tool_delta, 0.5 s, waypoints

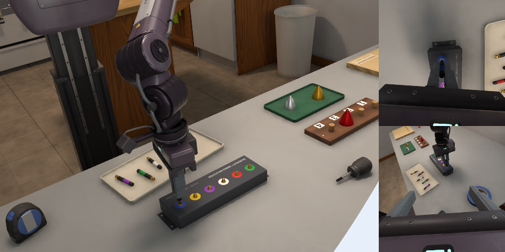R -414 308 589, 83 52 18, 14 11 -98, 110. L -76 510 631, 0 100 -1, -40 0 91, 9. Camera 1383, -5 50 86, 99 11 0

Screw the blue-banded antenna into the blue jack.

R500499500500500500500 L500503500500500531515
